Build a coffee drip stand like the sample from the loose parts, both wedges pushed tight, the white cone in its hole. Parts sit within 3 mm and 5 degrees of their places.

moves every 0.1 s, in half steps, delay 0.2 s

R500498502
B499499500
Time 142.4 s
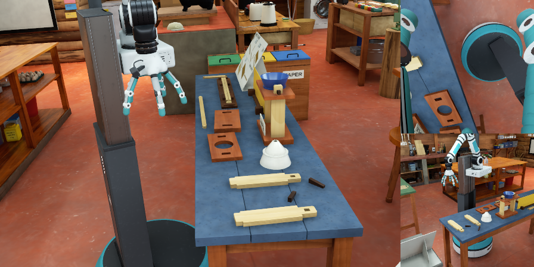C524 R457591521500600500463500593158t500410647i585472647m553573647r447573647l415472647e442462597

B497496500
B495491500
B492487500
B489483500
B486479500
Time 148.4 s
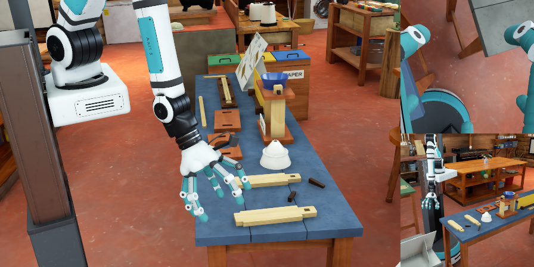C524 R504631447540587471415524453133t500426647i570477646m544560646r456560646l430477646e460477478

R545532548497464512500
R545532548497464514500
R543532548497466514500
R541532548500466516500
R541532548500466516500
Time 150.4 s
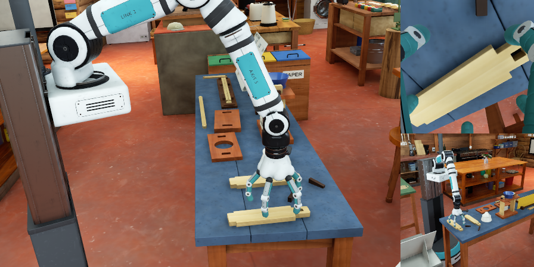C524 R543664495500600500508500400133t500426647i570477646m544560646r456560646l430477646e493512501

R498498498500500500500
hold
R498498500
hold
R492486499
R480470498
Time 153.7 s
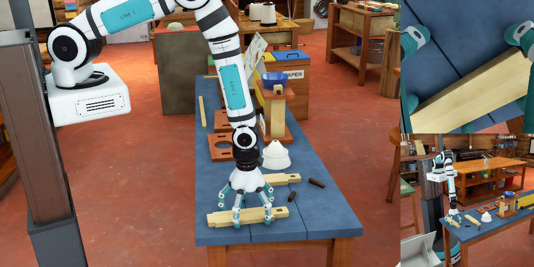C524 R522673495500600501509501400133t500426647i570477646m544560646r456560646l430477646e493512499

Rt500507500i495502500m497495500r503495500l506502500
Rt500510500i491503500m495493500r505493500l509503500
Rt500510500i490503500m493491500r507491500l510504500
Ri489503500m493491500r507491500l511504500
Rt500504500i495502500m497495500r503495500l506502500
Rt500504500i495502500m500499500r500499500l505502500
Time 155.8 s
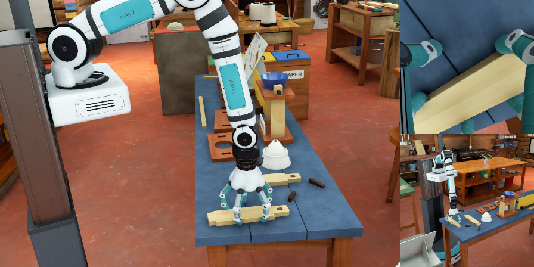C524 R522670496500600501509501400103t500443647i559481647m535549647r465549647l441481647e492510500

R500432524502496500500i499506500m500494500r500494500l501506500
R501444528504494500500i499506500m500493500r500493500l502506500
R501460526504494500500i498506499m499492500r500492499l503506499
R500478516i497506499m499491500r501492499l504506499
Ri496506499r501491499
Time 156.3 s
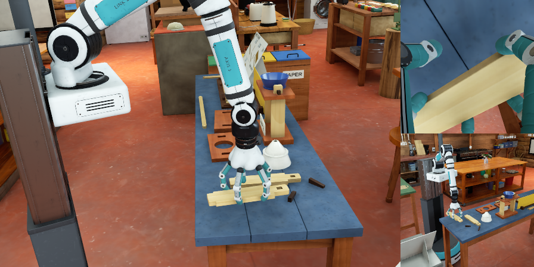C524 R523655502501600503513503401103t500443647i558482647m535549647r465549647l442481647e486497504

R500496500m498490499r501491499l505507499
Ri495507500r501490500
Rm498489500l506507500
Ri494507500m498489500r502489500l507508500
R499494512502498500500i493508499m498489499r502489499l508508500
R502486536506492497500m497488499r502488499
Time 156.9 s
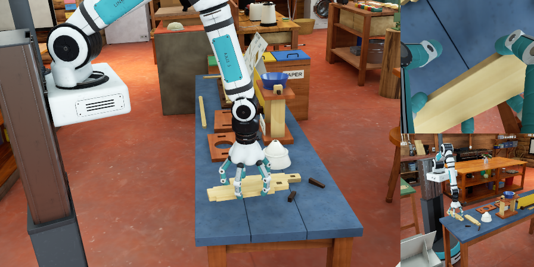C524 R523654502501600503514503401101t500443647i558481647m535549647r465549647l442481646e486497504

R504474560510486497500i492508499l509509500
R504466580514484497500i492509499m497488499
R504464592516482494500i491509499r503488499l510509499
R502462596517482494500m497487499r503487499l510510499
R504460598519480494500i490510499
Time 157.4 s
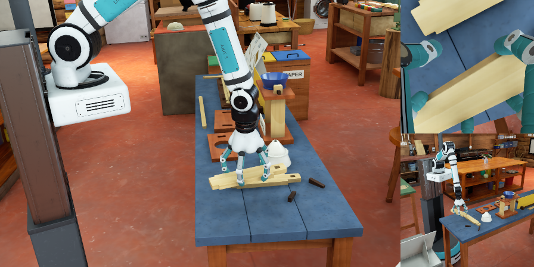C524 R524648520503599513526511404101t500443647i557481646m535548647r465548647l444481647e483492512

R502462598519480494500
R500462597519480492500m496486498r504486498l510511498
R498462597521480492500i490511499
R498462597523480490500r504485498
R496464597523480490500m496485498
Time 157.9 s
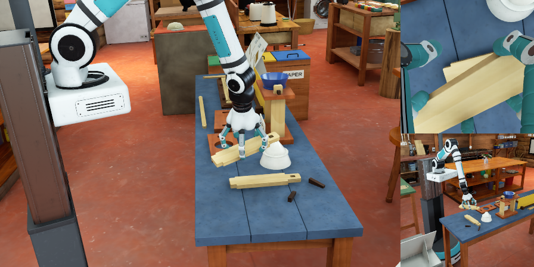C524 R525638548506595530544525414100t500443647i555481646m534548647r466548647l445481647e478486522

R494462597523482490500i490512499l509512499
R494462597523482488500m495485498r504485498
R492464597523480488500r505484498
R490466600523480488500i490513498m495484498
R490468600525482485500l509513498
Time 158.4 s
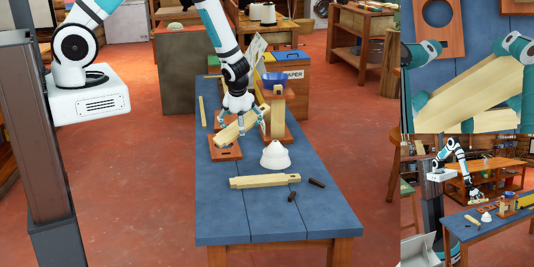C524 R524628576508586550562535430100t500443647i555481647m534548646r465548646l446481647e474484531

R490470598525482485500r505483498
R490474598525482485500i490514498m495483498
R490478600525484485500r506483498
R490482602524484483500r506482498l509514498
R492484601524484483500
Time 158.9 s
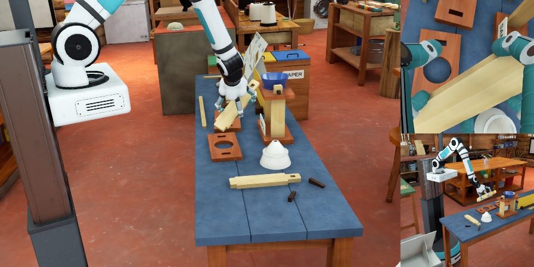C524 R522621604509572568577538449100t500443647i554481647m534548646r466548647l446481647e472486541

R494490601526486483500i490515498m495482498
R497494603526488483500m494482498
R499496603524488483500r507481498l509515498
R499498603524488481500m494481498
R497502603526488481500i490516498
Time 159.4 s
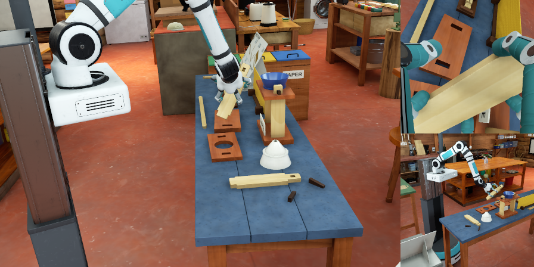C524 R521618634509554584589534468100t500443647i554481647m534548646r466548647l446481647e473496553

R497504603526490481500r507480497
R494504601526492481500l509516498
R492504601526492479500i490517497m494480497
R492508601526492479500r508480497
R490510602526492479500r508479497
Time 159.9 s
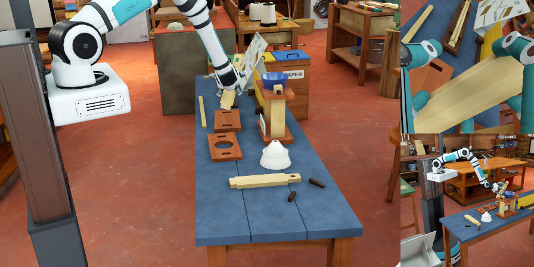C524 R521619664508531595596522484100t500443647i554481647m534547647r466548647l446481647e474514567

R488514598526492479500l509517498
R486518594526494479500
R484526582524496481500i490518498m493479497
R485534566520496484500i490518497r508478496l510517497
R488540543515498488500r509478496
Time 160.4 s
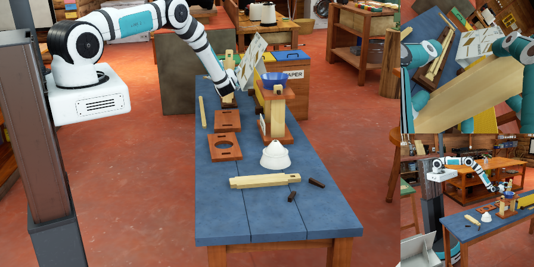C524 R518623691505508600600506494100t500443647i554481646m534547647r466548647l446481647e470541578

R491542525509500493500i490519497l510518497
R495542511506500495500m493478496
R496540500r509477496
R497530494
hold
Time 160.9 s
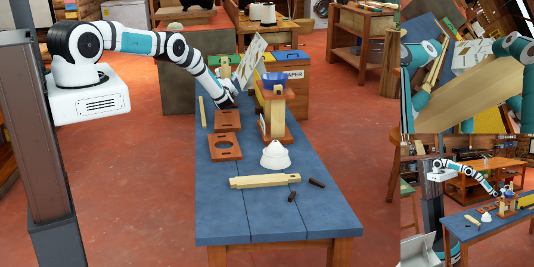C524 R516635699504499600600500496100t500443647i554481646m534547647r466547647l446481646e466566578

Ri490520497m493477496l509519497
Rr510476495
hold
R498498498
Ri490521497
R498502496m493476496l509520497
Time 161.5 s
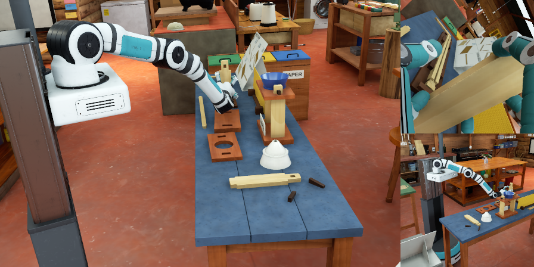C524 R516637699504499600600500496100t500443647i554481646m534547647r466547646l446481646e465568577

R497506494500500502500r510475495
R497508492m492476496
R497506494i489522497
R497506494l509521497
Rr510474495
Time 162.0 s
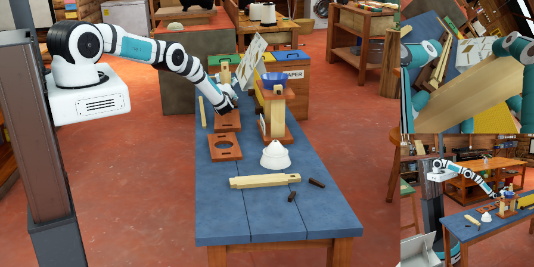C524 R516639698504500600600501496100t500443647i554481647m534547647r466547646l446481647e465571577

R500500496i489522496m492475495
R500502498r511474495
R498504496i489523496
R498504496m492474495
Rr511473494l509522497
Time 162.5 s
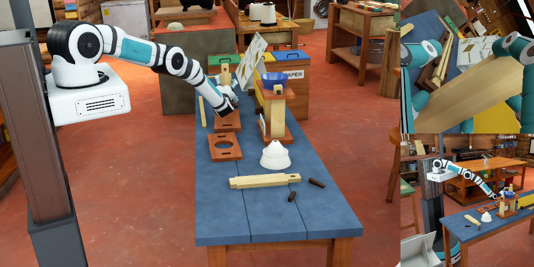C524 R516641698504500600600500496099t500443647i554481647m534547647r466547646l446481647e464573576

hold
hold
Ri489524496
Rr511472494
Rm491473495
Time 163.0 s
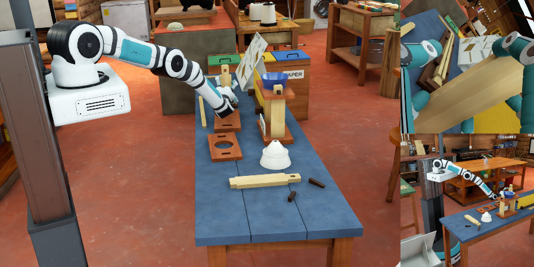C524 R516642698504500600600501496100t500443647i554481647m534547647r466547646l446481647e464575576

R498494496i489524495l510523496
R497492494m491473494
hold
Ri489525495m491472494r512471494
hold
Rr512471493
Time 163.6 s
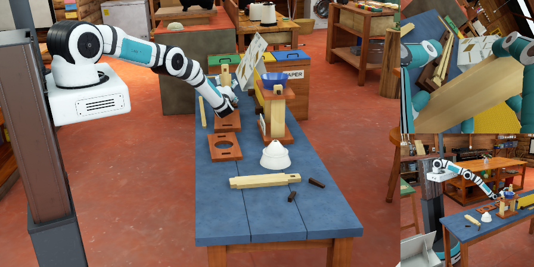C524 R516641698504500600600501496099t500443647i554481647m534547646r466547647l446482647e464573576

R498500496l510524496
R498506496
R498512496m491471494r512470493
R498510496i489526495
R498508496
R498506496
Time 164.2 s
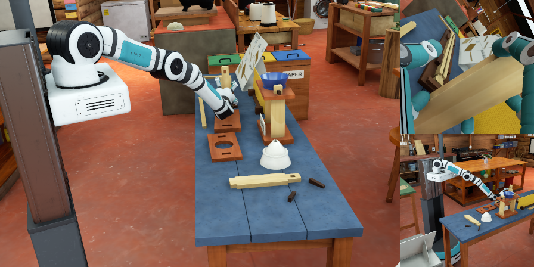C524 R516644698504500600600501496099t500443647i554481647m534547646r466547646l446482647e463578574

R498504496r512469493
hold
Ri489527495m491470494l510525496
hold
hold
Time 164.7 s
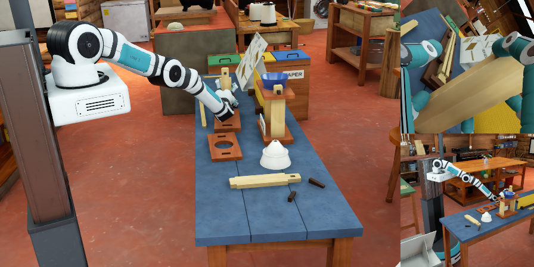C524 R516645698504500600600500496100t500443647i554481647m534547647r466547647l446482647e462582573

Rt500497500i503500500m501501500r498501500l497500500
Rt500493500i507499500m504505500r496505500l492498500
Rt500490500i512498500m507508500r493508500l487497500
Rt500489499i516497499m509511499r490511499l483497499
Rt500488500i515496499m509511500r492510500l486497499
Rt500489500i510497500m506509500r494508500l490497500
Rt500490500i508497500m505507500r495507500l492497500
Rt500491500i507497500m505507500r495507500l492497500
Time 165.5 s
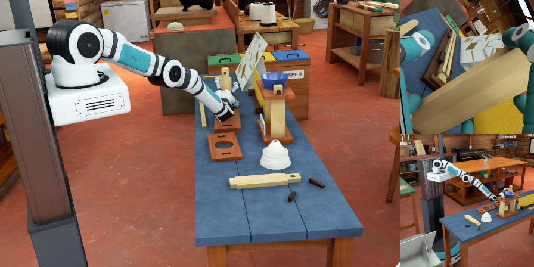C524 R516646698504500600600501496131t500428647i572477646m544560647r456560646l429477646e462582573

Rt500488500i509497500m506508500r494509500l492497500
Rt500492501i508497500m505507500r495507500l492497500
Rt500496501r497505500
Rt500497499
Rt500498499
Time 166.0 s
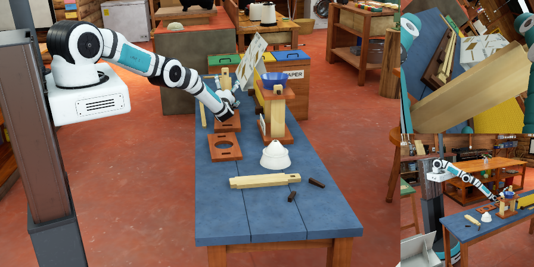C524 R516646698504500600600501496158t500412647i585473646m552572646r448572646l416473646e462582573

R497496494t500501499i498501500m499499500r501499500l502501500
R499496488t500505500i495502500m497496500r503496500l505502500
R498494478t500509500i492503500m495494500r505493500l508503500
R497492472t500510500i491503500m494492500r506492500l509503500
R499490472t500510500i490503500m494492500r506491500l510503500
